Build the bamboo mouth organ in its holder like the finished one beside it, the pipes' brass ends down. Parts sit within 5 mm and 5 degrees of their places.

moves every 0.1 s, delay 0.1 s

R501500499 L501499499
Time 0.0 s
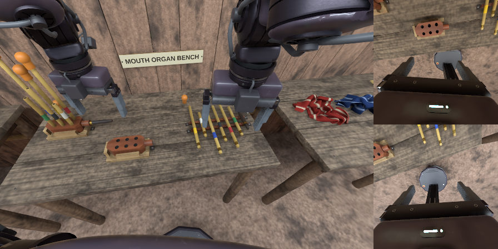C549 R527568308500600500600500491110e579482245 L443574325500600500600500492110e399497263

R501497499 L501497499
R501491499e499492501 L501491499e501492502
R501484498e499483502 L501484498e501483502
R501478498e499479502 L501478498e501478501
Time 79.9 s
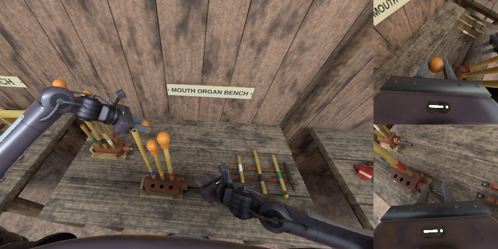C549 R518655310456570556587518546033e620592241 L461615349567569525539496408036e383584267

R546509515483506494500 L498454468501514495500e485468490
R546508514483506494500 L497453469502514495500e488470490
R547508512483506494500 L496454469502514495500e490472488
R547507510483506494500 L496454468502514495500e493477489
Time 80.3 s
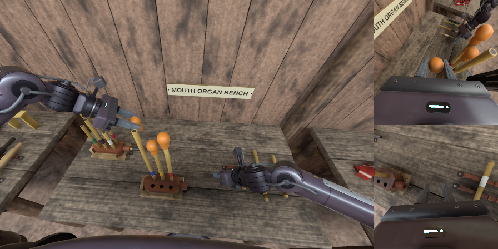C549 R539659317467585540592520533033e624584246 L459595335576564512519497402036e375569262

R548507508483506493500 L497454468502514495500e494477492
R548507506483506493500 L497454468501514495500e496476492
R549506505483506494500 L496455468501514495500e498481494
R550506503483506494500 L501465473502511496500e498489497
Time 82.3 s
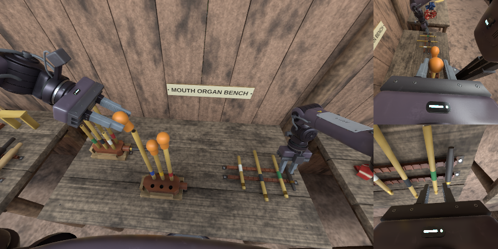C549 R615666320497593463600500491033e609566283 L463571314582556490488500401036e371553254

R499499498
R498499497 L499500497
hold
hold
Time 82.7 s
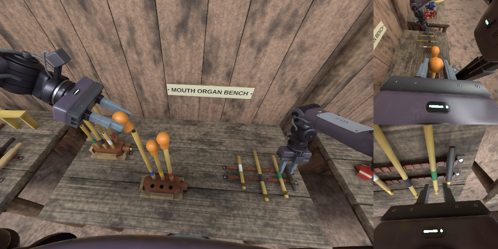C549 R615666320497593463600500491033e610566282 L463571314582556490488500401036e371553254

hold
hold
R499508500 L500501497
R498517501e486507511 L501502497
R498524501e481509515 L502504498
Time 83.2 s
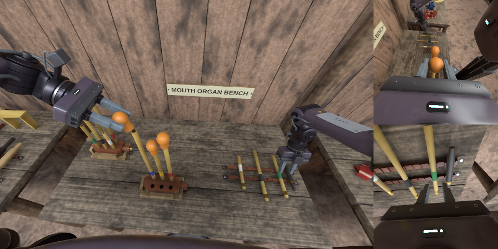C549 R615668320497593463600500491033e609566283 L463571314582556490488500401036e371553253

R499525502e479513513 L502505498499500499500
R499521500 L503505498
R500514499501500500467 L504503497500500500500
R500507498 L504501496
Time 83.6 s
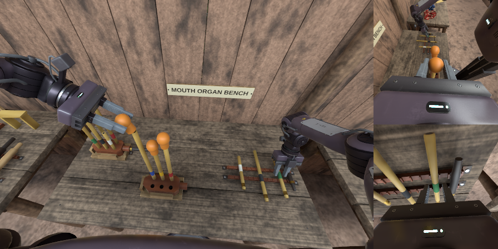C549 R614678321497593462600500491033e602571287 L464573314583555490488499401036e371553253

L504501496501500502500
L504501497501500505500e504514520
L503502498501500508500e506515528
R500499499 L503503498501501511500e509509531
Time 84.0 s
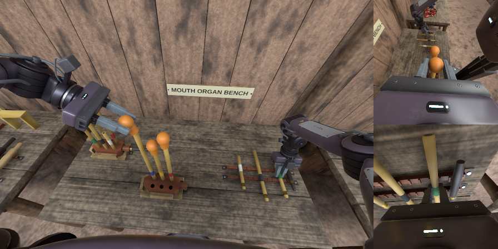C549 R614680321497593463600500491015e602573288 L466574314581558490488500401036e372556257

L503504498501500512500
L503504498502500512500e508496525
L502504497502500512500e506487519
L501505498501500511500e505482515
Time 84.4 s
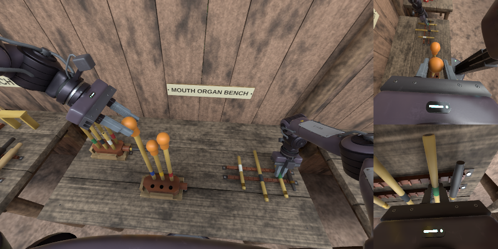C549 R615680321497593463600500491014e601573287 L467576314569571491488500401036e375557267

L500506498501500508500e504485508
L499506499501500505500e502490504
L498506499501500503500e502497503
L499505499e501498501
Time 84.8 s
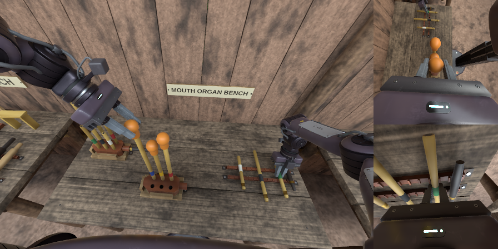C549 R614680321497593463600500491014e601572287 L467579314560580492488500401036e376551270

L499503498e500498499
L499501499
hold
hold
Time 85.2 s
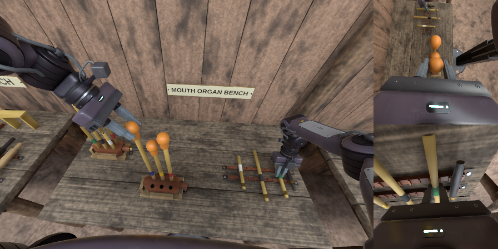C549 R614680321497593463600500491014e601572287 L467580314559581493487500401036e376550269

hold
L500501498499500500517
L500501498
hold
hold
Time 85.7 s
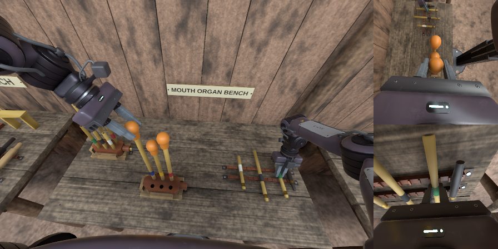C549 R614680321497593463600500491014e601572287 L467580314559580492487500401036e376550270

hold
hold
hold
hold
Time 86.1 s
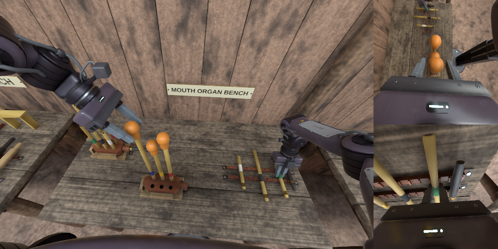C549 R615680321497593463600500491014e602572287 L467580314559581492487499401053e376550269

R500495498 L498497499
R500490498 L494495499
R496484498501500501500 L488492500e498493495
R490478497502499502500 L482490501e496488490
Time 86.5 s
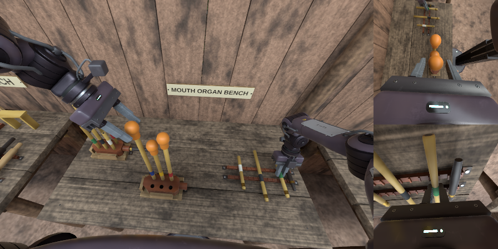C549 R614678321497593463600500491014e603571286 L465579314559581492487499401053e375550269

R483477495504497503500 L479494502e497488489
R470481492507494505500 L480507507e497495493
R458484490510492507500 L482522511e499501497
R450485490512491509500 L484535515
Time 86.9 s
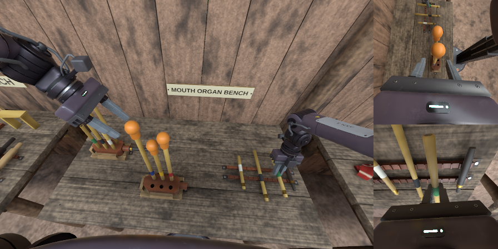C549 R604669319494595471600506498014e613563279 L456580317559580492488499401053e374546264

R446485489513491510500 L485543518
R445485489513491510500 L486544518
R445485487513491510500e512494479 L487540516
R446486486514491509500 L490530511
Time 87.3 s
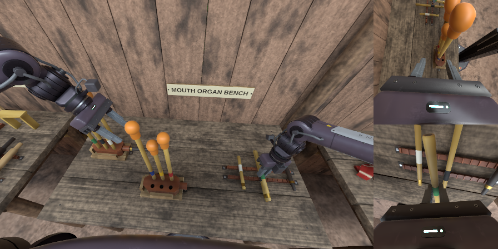C549 R581663315483598489597518514014e623560266 L450598325559580491487499401053e374549264

R446487485514491509500 L494518506
R446487483514491510500 L498508502
R447487482514491510500 L500502500
R448488482514491509500
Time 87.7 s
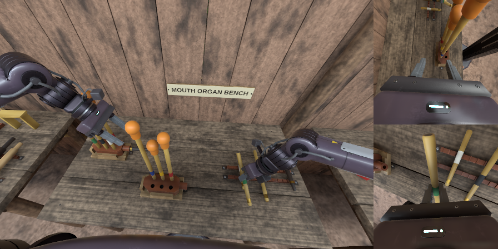C549 R558657308470595507591526532014e627559258 L448606328559580492487499401053e374550265

R448489481514492509500
R448489480514492509500e500507498
R448489480515492509500e498508502
R448489482516493509500e494512507
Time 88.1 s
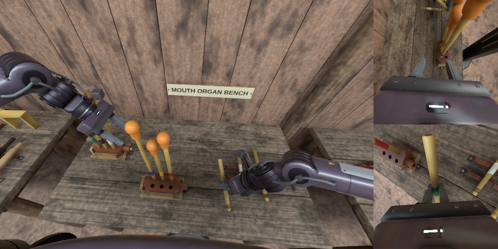C549 R534652301457588522583529549014e628562255 L448605328559581492487499401053e374550266

R448488485515494508500
R448487489516495508500
R448486493517496507500
R447485498517497507500e476532526
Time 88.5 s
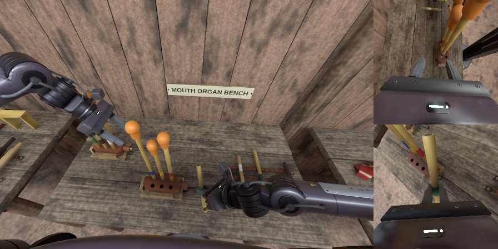C549 R511646296445575537575524562014e624569260 L448605328559581492488499401053e374550266

R447485503517498507500e468536528
R447484507518500506500e460541528
R448482510519501505500e450542528
R448482511519502505500e442540526
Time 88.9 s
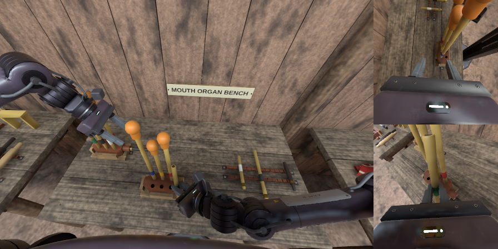C549 R488639298438558553572514568014e611585271 L448605328559581492488499401053e374550266

R449483512519502505500e439535521
R456491513515502504500e446526514
R465500514511501503500e460517509
R478507512e477509504
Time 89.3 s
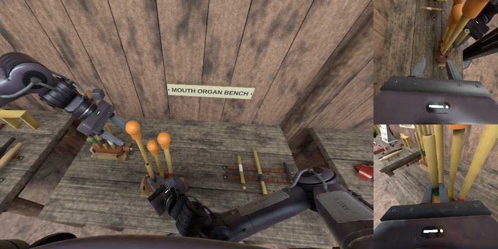C549 R468635304437540567573503568014e587600280 L448606328559580492488499401053e375550266

R489509508e490503502
R497505504
R500501501
hold
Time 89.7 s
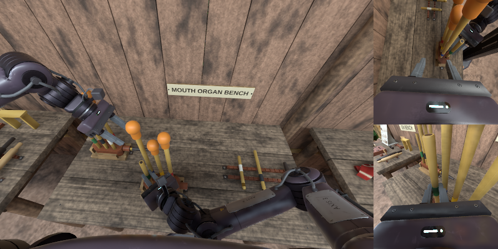C549 R463637307437537568573501568014e581602281 L448605328559581492488499401053e375550266

R500499499501500500500
hold
R501500498
hold
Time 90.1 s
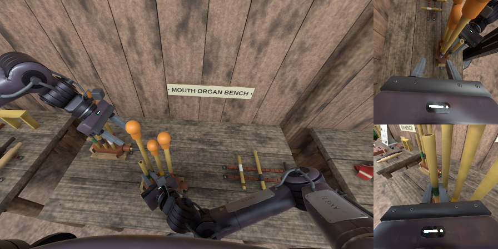C549 R463637307437537568573501568014e581602282 L448605328559580492488499401053e375550266

hold
L502499499
R502499499 L503498499
hold
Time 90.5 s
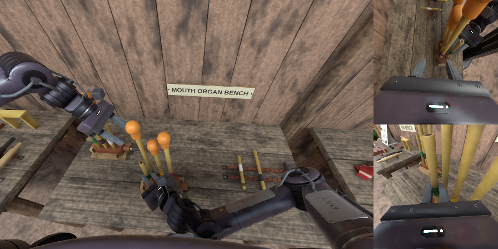C549 R463638307437537568573501568014e581602282 L448605328559580492488499401053e375550266

hold
hold
R501502498
R500505497500500499500
R500508497
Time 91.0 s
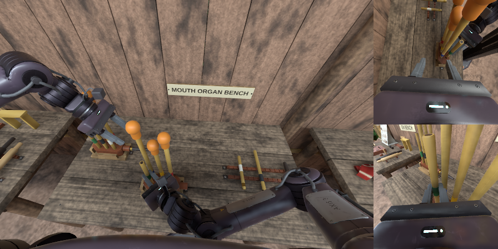C549 R463638307437537568573500568014e581602281 L449605328559580492487499401053e375550266

R501509498
R501510499
R501512499
R501514499
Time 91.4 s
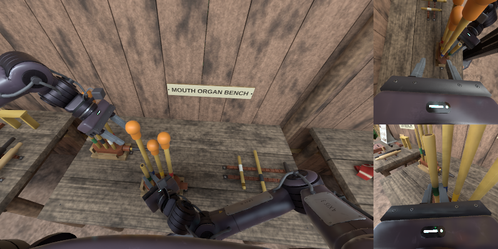C549 R463643307437537568573500568014e580604280 L449605328559580492488499401053e375550266

R501514499
R501511498e498501500
R501509498e498500501
hold
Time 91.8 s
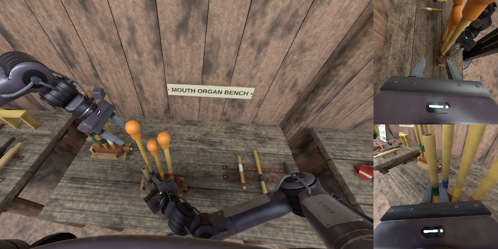C549 R463648307437537568573500568014e579605279 L449605328559580492488499401053e375550266

hold
hold
R501499499500500500510
R501500499500500500508
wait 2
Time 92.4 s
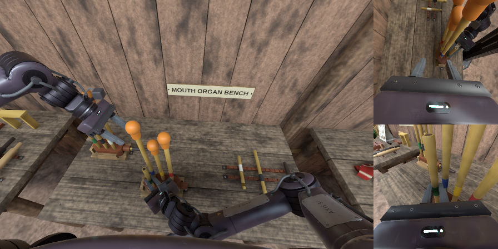C549 R463649307437537568573500568018e579606279 L449605328559580492488499401053e375550266

R503498497
R506498493
R512497487
R519496481
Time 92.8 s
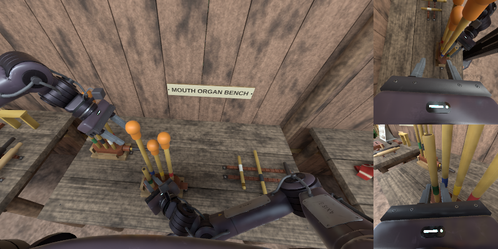C549 R464649306437538568573500568022e580606279 L449605328559580492488499401053e375550266

R527497479497499500500e522493495
R537502483493499499503e534483497
R545507490489498498505e549475490
R550511494485497497500e560466482
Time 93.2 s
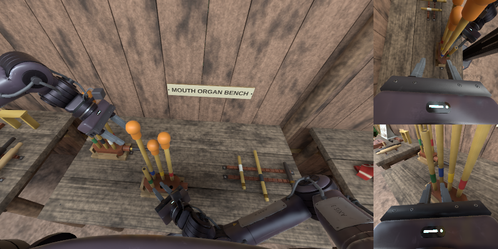C549 R475649298437542565573503569022e590603276 L449605328559580492488499401053e375550266

R553512496483496497508e558456482
R554512496483496497500e551450482
R553512498482498496510e541452481
R551511500482500495500e531458480
